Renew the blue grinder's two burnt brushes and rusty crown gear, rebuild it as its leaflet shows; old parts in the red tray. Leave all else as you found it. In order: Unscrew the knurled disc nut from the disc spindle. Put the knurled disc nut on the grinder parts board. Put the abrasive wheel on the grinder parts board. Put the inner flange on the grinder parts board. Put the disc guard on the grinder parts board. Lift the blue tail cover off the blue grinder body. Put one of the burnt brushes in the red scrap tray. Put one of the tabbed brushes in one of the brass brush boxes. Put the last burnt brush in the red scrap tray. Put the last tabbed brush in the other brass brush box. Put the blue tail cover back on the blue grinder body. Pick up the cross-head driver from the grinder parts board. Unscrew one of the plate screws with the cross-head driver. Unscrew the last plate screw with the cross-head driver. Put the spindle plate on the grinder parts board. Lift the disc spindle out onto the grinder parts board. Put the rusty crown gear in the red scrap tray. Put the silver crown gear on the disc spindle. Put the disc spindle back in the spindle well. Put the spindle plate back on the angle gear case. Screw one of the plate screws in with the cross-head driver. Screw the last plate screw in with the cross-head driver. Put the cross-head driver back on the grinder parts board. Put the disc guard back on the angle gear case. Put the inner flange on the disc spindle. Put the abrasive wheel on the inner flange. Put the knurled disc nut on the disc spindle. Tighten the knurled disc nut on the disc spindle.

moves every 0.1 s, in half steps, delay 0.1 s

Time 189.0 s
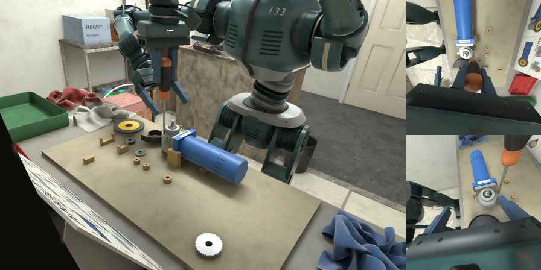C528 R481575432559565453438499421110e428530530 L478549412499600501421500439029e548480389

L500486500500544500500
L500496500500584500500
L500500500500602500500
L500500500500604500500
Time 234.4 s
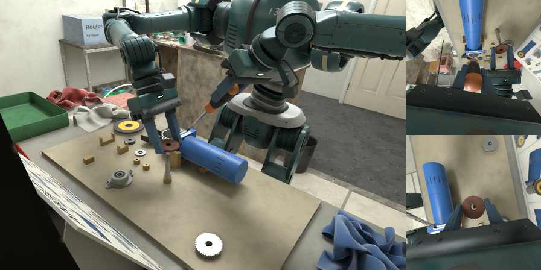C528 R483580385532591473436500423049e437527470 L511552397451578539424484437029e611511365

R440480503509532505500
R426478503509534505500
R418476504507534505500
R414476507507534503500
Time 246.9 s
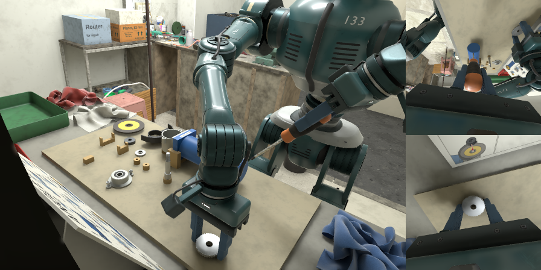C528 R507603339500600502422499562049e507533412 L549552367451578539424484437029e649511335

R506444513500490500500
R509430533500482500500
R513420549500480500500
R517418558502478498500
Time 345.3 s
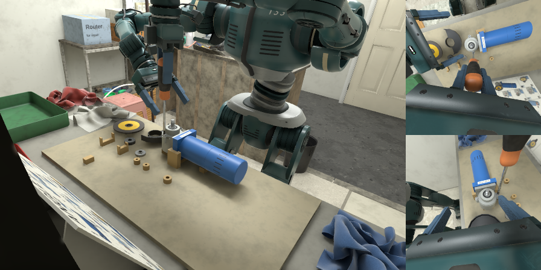C528 R481575432559565452438499422110e429533531 L478549413499600499523499403029e546499381

L502506500500600498500
L502506500500562498500
L500504500500522498500
hold
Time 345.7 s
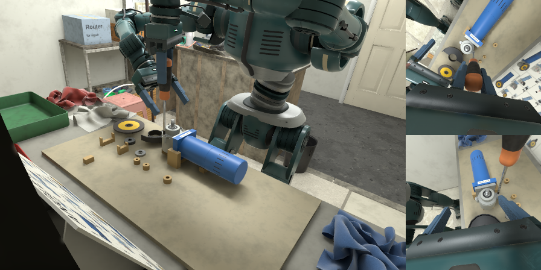C528 R481575432559566452438499422110e429533531 L478549413498600499476499403029e545501380

hold
L502496500
L502488500500494498500
L500486500500456498500
L500492500500416500500
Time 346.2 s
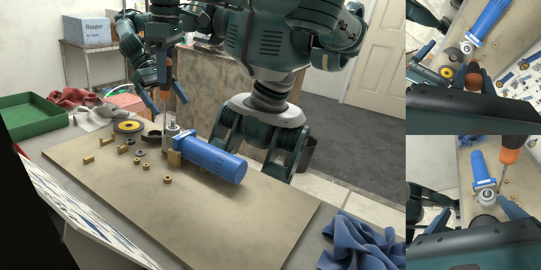C528 R481575432559565452438499422110e429533531 L478548413499600499477499403029e545501380

L500500500500398500500e507480503
L500500500500394500500
L500500500500394502500
L500500500500396502500
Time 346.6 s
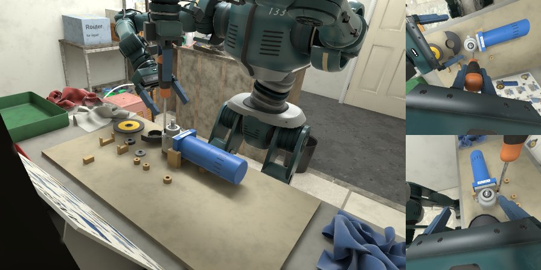C528 R481575432559565452438499422110e429533531 L478547413500600499555499416029e546496381

L502500500500396500500
L500498500500394500500e503478508
L498498500500394500500
L500500500500394500500
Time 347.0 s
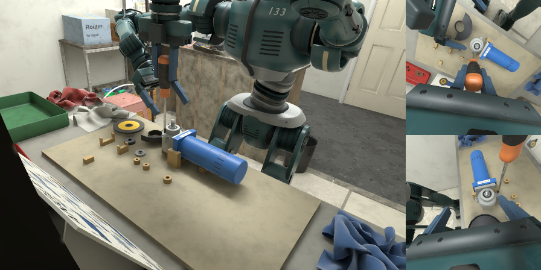C528 R481575432559565452438499422110e429533531 L478547413501600499598499481029e547492383

L500500500500394500500
L500498500500394500500e503476510
L500498502500394500500
L502500502500394500500
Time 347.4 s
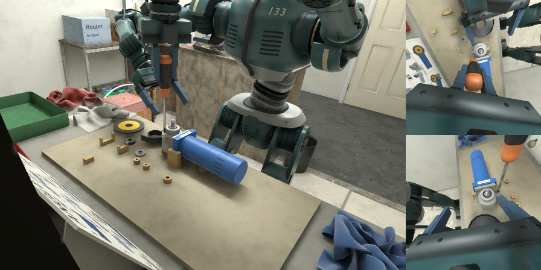C528 R481575432559565452438499422110e429533531 L478547413502600500582499557029e547488385

L500500500500394500500
L500498500500394500500e505470518
L500498500498394500500
L500498502498394500500
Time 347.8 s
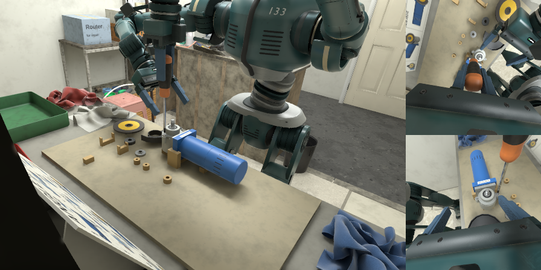C528 R481575432559566452438499422110e429533531 L478547413501600501515499599029e548482388

L500500502500396500500
L500500500500394500500
L500500500500394500500
L500500500500394500500
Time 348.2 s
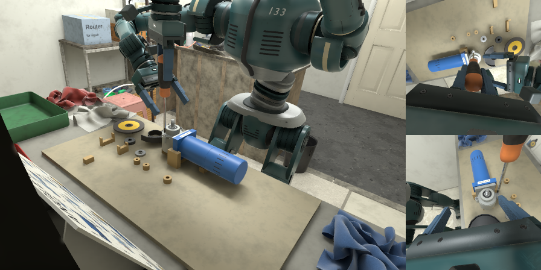C528 R481575432559565452438499422110e429533531 L478547413501600501440500580029e548477392

L500500500500394500500e500470528
L500500500500402500500
L500498500498440500500
L500498500500480500500
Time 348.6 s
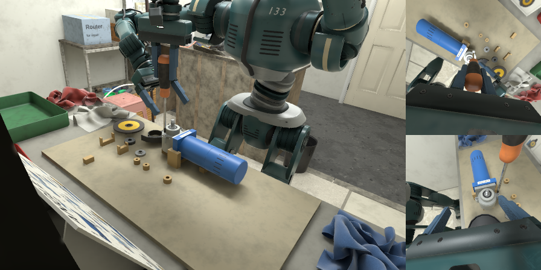C528 R481575432559565452438499422110e429533531 L478547413499600501402499519029e548472397

L500500498500496500500
hold
hold
L500502500
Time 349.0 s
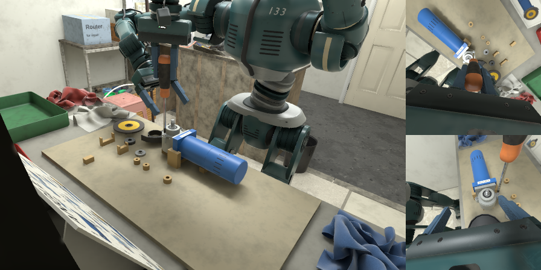C528 R481575432559565452438499422110e429533531 L478547413500600501401499514029e548472397

L500506500
L500510500
L500512500500508500500
L500508500500544500500
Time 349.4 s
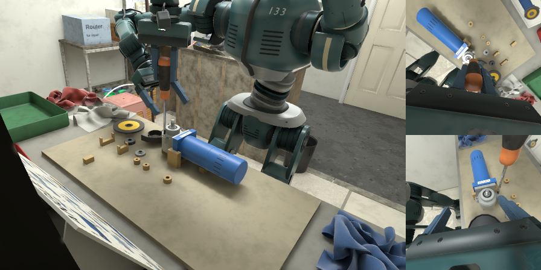C528 R481575432559565452438499422110e429533531 L478549413499600501401499517029e548473396

L500504500500584498500
L500504500500602498500
L500504500502606500500
L502504500502608500500
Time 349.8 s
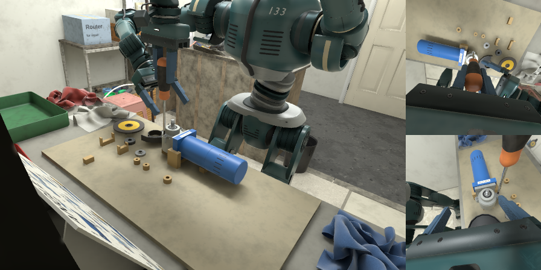C528 R481575432559565452438499422110e429533531 L477549413500600501435500576029e548478391

L500504500502608500500e499526480
L500504500502608500500
L500504500502608500500
L500504500502606500500
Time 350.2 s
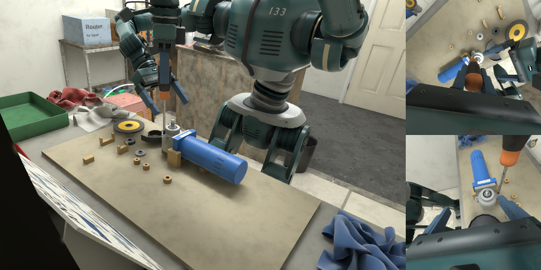C528 R481575432559565452438499422110e429533531 L477549413501600500510500599029e548484387

L500504500502606500500
L500504500500608500500
L500506500500608500500e498522488
L500506498502606500500
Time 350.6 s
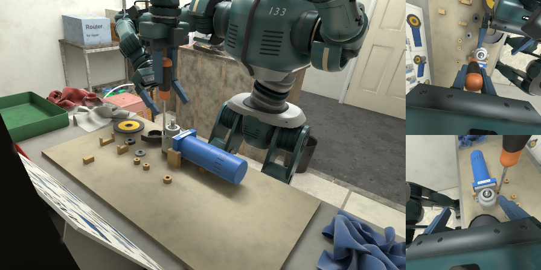C528 R481575432559566452438499422110e429533531 L478549413501600499579500562029e547489384

L500506498502606498500
L500506500500608498500
L500506500500608500500
L500506500502608500500e499520492
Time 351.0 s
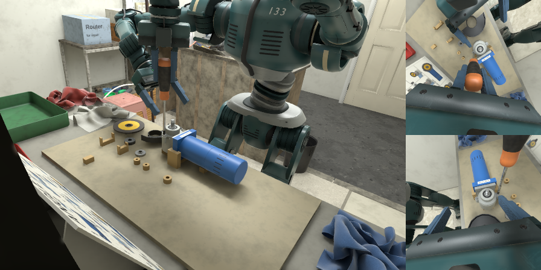C528 R481575432559565452438499422110e429533531 L478549413500600498599499486029e546494382

L500506500502608500500
L500506500500606500500
L500506502500606500500
L500506500500606498500
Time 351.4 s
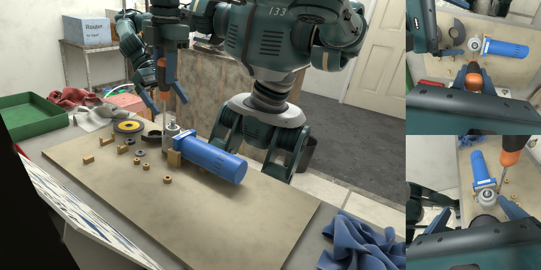C528 R481575432559565452438499422110e429533531 L478549413499600498567499426029e546497381

L500506500500608498500e496514499
L500506500502608498500
L500506500502600500500
L502506500500562500500
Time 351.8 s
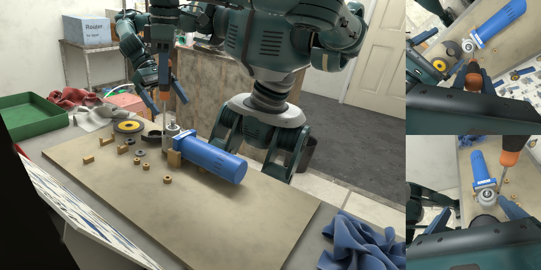C528 R481575432559565452438499422110e429533531 L478549413499600499485499401029e545501380

L500506500500524500500
L500506500
hold
L500504500
L500496500
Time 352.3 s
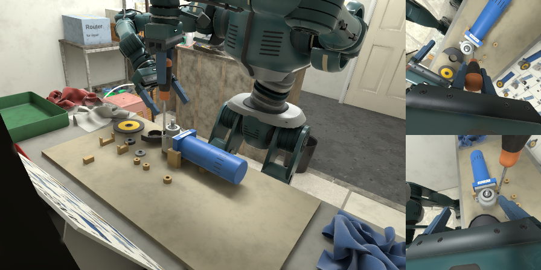C528 R481575432559566452438499422110e429533531 L478549413498600499475499403029e545501380

L500488500500492500500
L500488500500456500500
L500494500500416500500
L500500500500398500500e505480503
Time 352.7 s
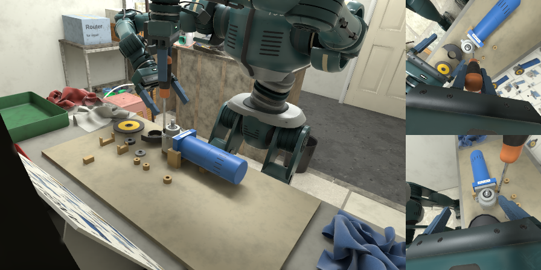C528 R481575432559565452438499422110e429533531 L478548413499600499508499400029e545499381

L500500500500394500500
L500498500502394500500
L500498498500394500500
L500500498500394500500
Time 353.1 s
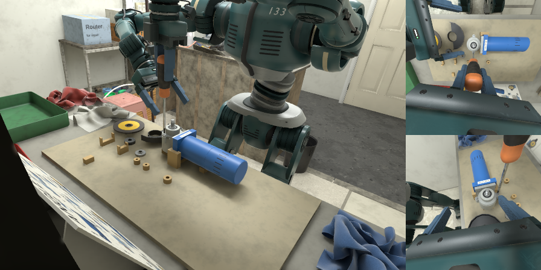C528 R481575432559566452438499422110e429533531 L478547413500600499577499436029e546496382

L500500500500396500500e505478507
L502500500500396500500
L500500502500394500500
L500498500500394500500
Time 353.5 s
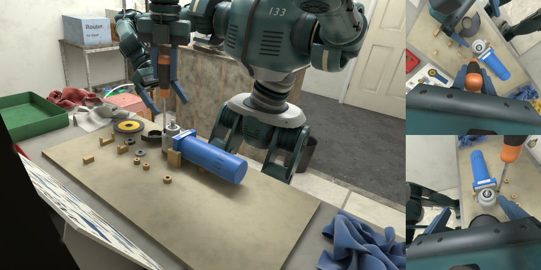C528 R481575432559565452438499422110e429533531 L478548413501600499599499511029e547491383

L500498500500394500500
L500498500498394502500e506472511
L500500500498394500500
L500500502500394500500
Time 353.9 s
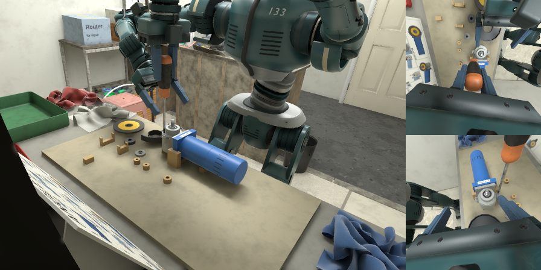C528 R481575432559565452438499422110e429533531 L478547413501600499561500579029e547486386

L500500500500394500500
L502500500500396500500e504472516
L500498500500394500500
L500498502500394500500
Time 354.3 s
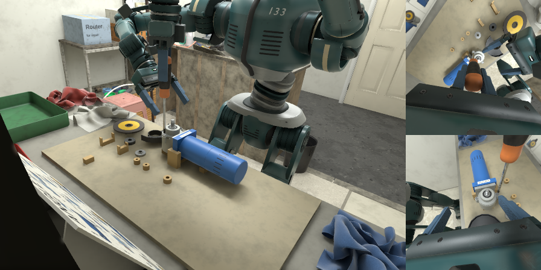C528 R481575432559565452438499422110e429533531 L477547413501600501485499599029e548481389

L500500500500396500500
L500500500500394500500
L500500500498394500500e502470528
L500500500498396500500
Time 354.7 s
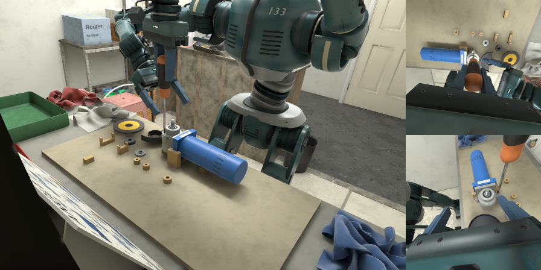C528 R481575432559566452438499422110e429533531 L478548413500600501419499558029e548475394

L500498500500402500500
L500498500500438500500
L500498500500478500500
hold
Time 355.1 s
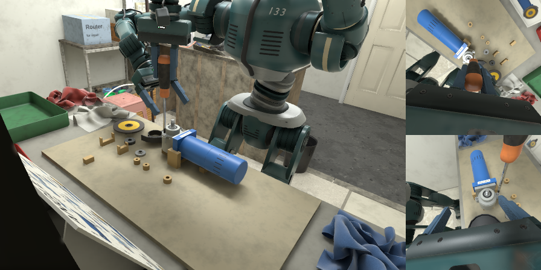C528 R481575432559565452438499422110e429533531 L478548413500600501401500515029e548472397

hold
L498502500
L498506502
L500510502
L502512500500508500500
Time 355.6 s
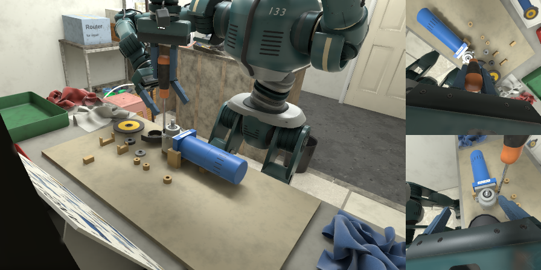C528 R481575432559565452438499422110e429533531 L477548413500600501401499515029e548473397

L500510500500544500500
L500506500500584500500
L500506498502604500500
L500506498502608500500e500528474
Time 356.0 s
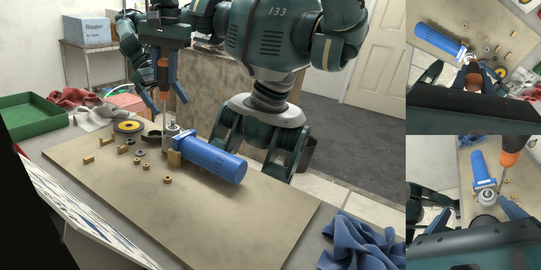C528 R481575432559565452438499422110e429533531 L478549413500600500416500554029e548477393

L500506500502606500500
L500506500500606500500
L500506500500608500500
L500504498502608500500
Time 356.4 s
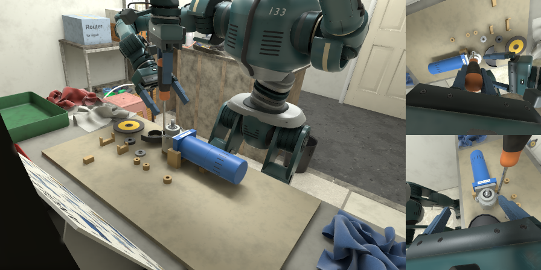C528 R481575432559565452438499422110e429533531 L477549413501600500480500598029e548482388

L500504498502608500500e500524484
L500504500500608500500
L500504500500608500500
L500504500502606500500
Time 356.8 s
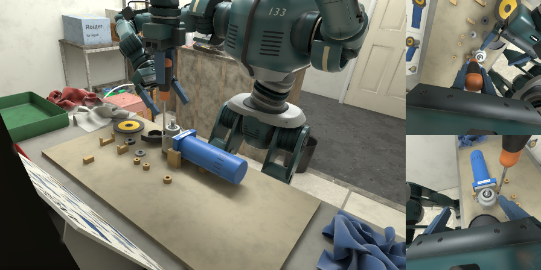C528 R481575432559565452438499422110e429533531 L478549413501600499557500582029e547487385

L500504498502606500500
L500504498502608500500
L500506500500608500500e497520490
L500506500500608500500
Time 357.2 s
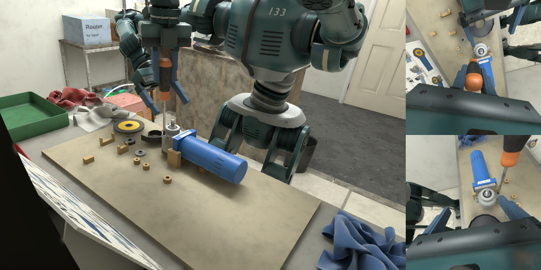C528 R481575432559565452438499422110e429533531 L478549413501600499599499516029e547492383

L500506500500606500500
L500506500500606498500
L500506500500608498500
L500506500500608498500e497516496
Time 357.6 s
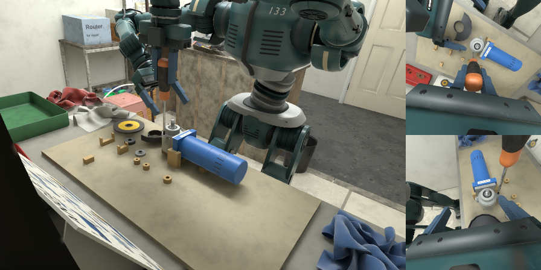C528 R481575432559566452438499422110e429533531 L478549413500600498580499440029e546497381

L500506500502606498500
L500506500502606498500
L500506500500608500500
L500506500500602500500
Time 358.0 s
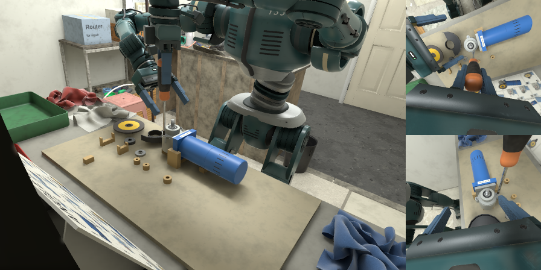C528 R481575432559565452438499422110e429533531 L478549413499600499513499401029e545500381

L498506500500564500500
hold
L500504500500504500500
hold
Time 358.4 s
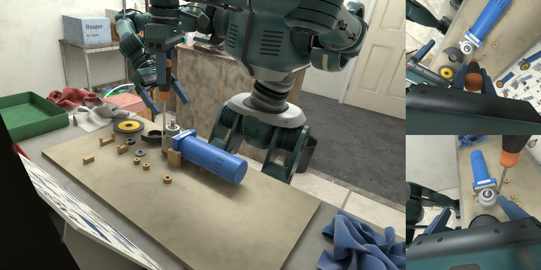C528 R481575432559566452438499422110e429533531 L478549413499600499476499403029e545501380

hold
L498496500
L498486500500494500500
L500486500500456500500e505482503
L502496500500416500500e505480503
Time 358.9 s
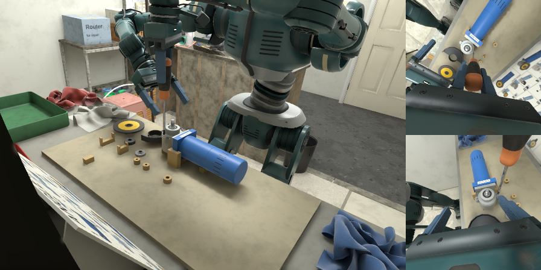C528 R481575432559565452438499422110e429533531 L478548413499600499481499402029e545499381

L502500498500398500500
L500500498500394500500
L500500500502394500500
L500498500500394500500
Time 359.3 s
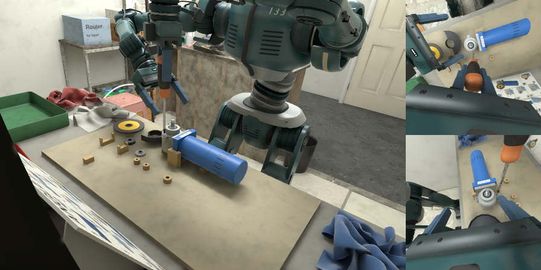C528 R481575432559565452438499422110e429533531 L478548413500600499555499416029e546496382

L502498500500396500500e505478505
L502498500500394500500
L502500500500394500500
L500500500500394500500
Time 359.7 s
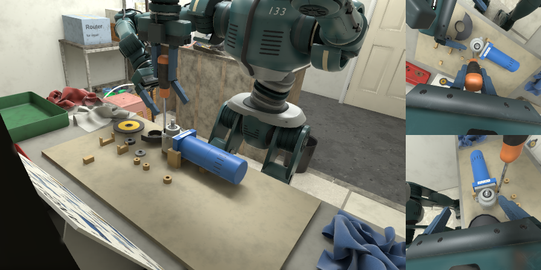C528 R481575432559565452438499422110e429533531 L478547413501600499596499471029e546493382

L500500500500394500500e504476512
L500500500498394500500
L500498502498394500500
L498498502500396502500
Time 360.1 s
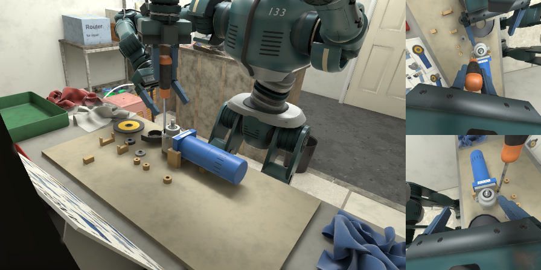C528 R481575432559565452438499422110e429533531 L478548413502600499582499557029e547487385

L500500500500394502500
L500500500500394500500e502474516
L500500500500394500500
L500500500500394500500
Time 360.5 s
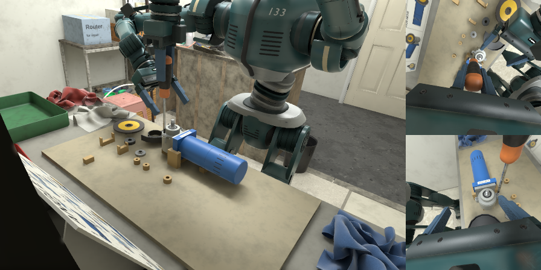C528 R481575432559565452438499422110e429533531 L477548413501600501516499599029e548482388

L500500502500394500500
L500500500500394500500e501470522
L500498500500394500500
L500498500500394500500
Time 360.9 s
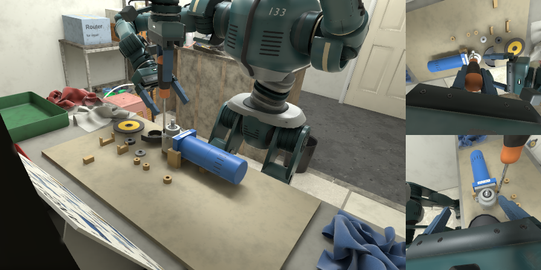C528 R481575432559565452438499422110e429533531 L477548413500600501439499580029e548476393

L500500500500396500500
L498500500500402500500
L498500500500438500500
hold
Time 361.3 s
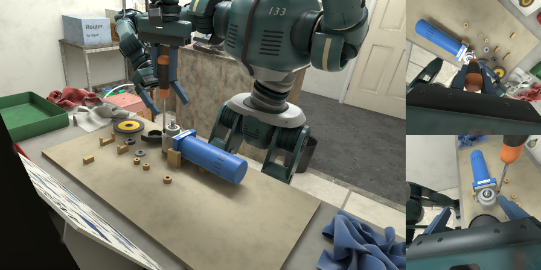C528 R481575432559565452438499422110e429533531 L477548413499600501402499518029e548472397

hold
L500498500500500500500
hold
hold
L502502502
